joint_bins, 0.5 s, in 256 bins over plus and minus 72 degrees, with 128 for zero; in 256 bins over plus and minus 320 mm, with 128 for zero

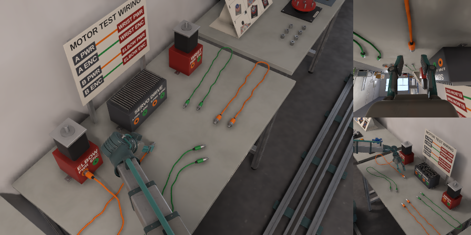R joints 25 82 102 93 -37 -65 71, 648 -419 69, 5 -63 -78, 100 8 0, 43. Torso joints 648. Base. Camera 111 112 1152, 37 -51 -77, -81 -58 0

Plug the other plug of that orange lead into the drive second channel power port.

131 122 131 131 127 135 129 98 128 128 128 128
